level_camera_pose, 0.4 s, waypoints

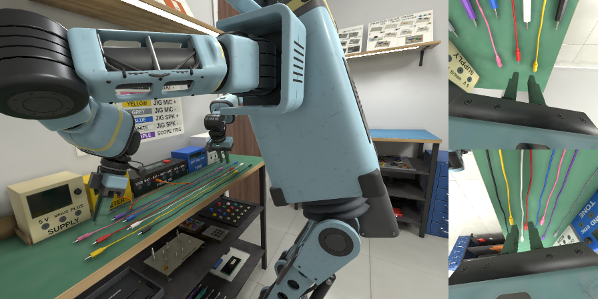R -15 264 963, 14 90 40, -94 -1 35, 20. L -337 267 483, -31 91 -28, 68 0 -74, 20. Base. Camera 1143, -1 22 98, 100 6 0
R496566491514590540406499535020 L416567371469591472568500426020 B500500500

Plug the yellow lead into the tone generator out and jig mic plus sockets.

R507574497523590536417499556020 L417574362476591466582501443020
